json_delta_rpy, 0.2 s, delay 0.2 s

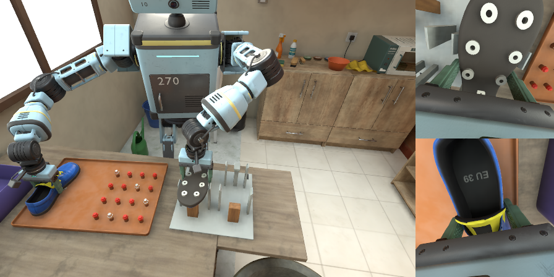R 435 -525 36, -2 -1 -100, -10 -99 1, 70. L 484 62 128, 0 1 -100, -19 -98 -1, 88. Base. Camera 1061 60 768, -78 6 -62, 6 100 1

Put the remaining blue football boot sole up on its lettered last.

{"right": {"grip": 0.55}, "left": {"grip": 0.91}}
